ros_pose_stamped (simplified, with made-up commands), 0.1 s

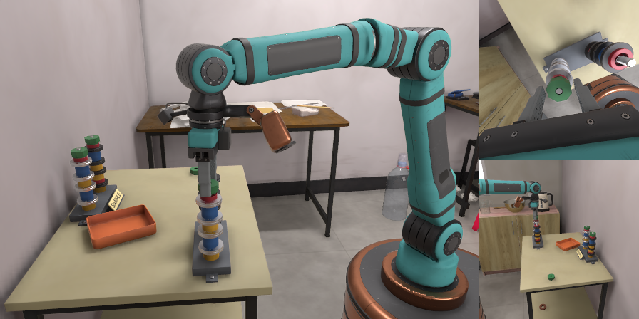R 734 346 191, 0 0 -100, -11 -99 0, 51. Camera 668 1002 489, 1 -94 -35, -100 0 -1
pose: {position: {x: 0.7343, y: 0.3460, z: 0.1908}, orientation: {x: -0.999, y: 0.054, z: -0.002, w: 0.002}}
gripper: {position: 0.0510}

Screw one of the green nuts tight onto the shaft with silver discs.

pose: {position: {x: 0.7343, y: 0.3460, z: 0.1901}, orientation: {x: -0.999, y: 0.049, z: -0.002, w: 0.001}}
